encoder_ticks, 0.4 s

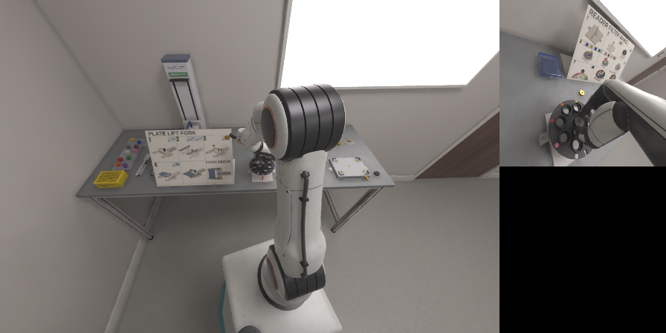R joints 2 16 122 -71 44 95, 583 -127 85, 0 -1 -100, 47 -88 1, 8, tips 20 46 176, 22 86 178, 9 64 89, -14 61 79, -31 59 72. Torso joints 503. Base. Camera 16 132 767, 62 -20 -76, -31 -95 0
2074,2231,3431,1242,2546,3131,8,20,46,176,22,86,178,9,64,89,-14,61,79,-31,59,72,503,0,0,2048

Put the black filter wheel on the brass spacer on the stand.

2074,2243,3434,1226,2537,3158,0,22,64,171,25,68,172,9,64,90,-15,61,80,-30,58,73,503,0,0,2048
